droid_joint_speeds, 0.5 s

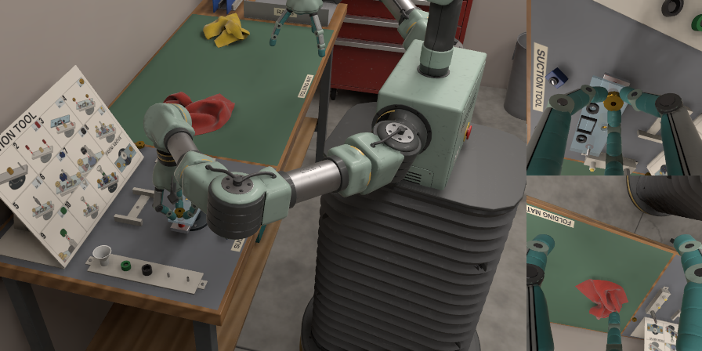R joints 112 41 -77 109 -118 141 110, 410 -191 1058, 0 0 -100, 0 100 0, 142, tips 0 -82 147, 71 41 147, -71 41 147. L joints 105 65 -102 104 -119 110 65, 454 384 884, -1 0 -100, 47 88 -1, 19, tips 0 16 146, 14 -9 146, -17 -9 146. Torso joints 249. Base. Camera -160 1190 1784, 35 -70 -63, -90 -45 0

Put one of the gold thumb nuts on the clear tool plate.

[0.00, 0.00, 0.00, 0.00, 0.00, 0.00, 0.00, 0.00, 0.000, 0.000, 0.000, 0.000, 0.000, 0.000, 0.000, 0.000, 0.000, 0.14, -0.03, -0.20, 0.01, 0.09, -0.13, -2.18, 0.97, 0.000, 0.000, 0.000, 0.000, 0.000, 0.000, 0.000, 0.000, 0.000, 0.000, 0.000, 0.000, 0.000]
